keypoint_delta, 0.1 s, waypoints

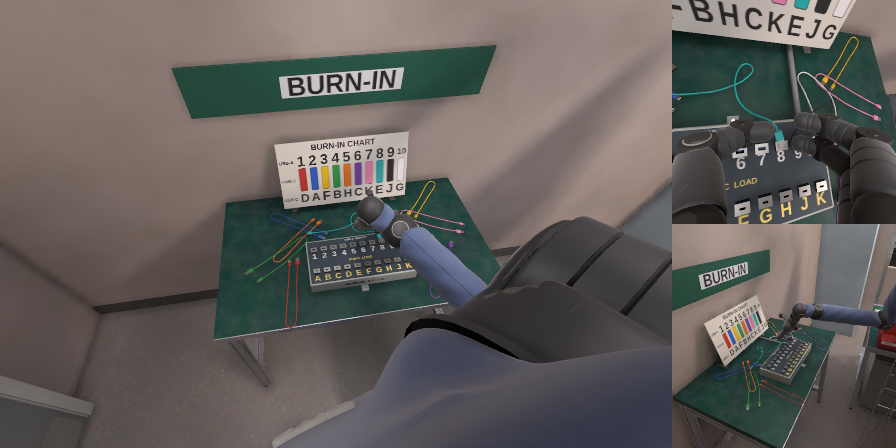R 147 823 682, 21 83 52, 97 -24 -1, 21, tips 0 -22 159, 15 21 160, -15 21 160. Base. Head -35 50. Camera 951, 0 77 64, 100 0 0

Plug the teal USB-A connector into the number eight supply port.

R502496509491513475500511481t500500501i500500500m500500500 B500500500 E501500
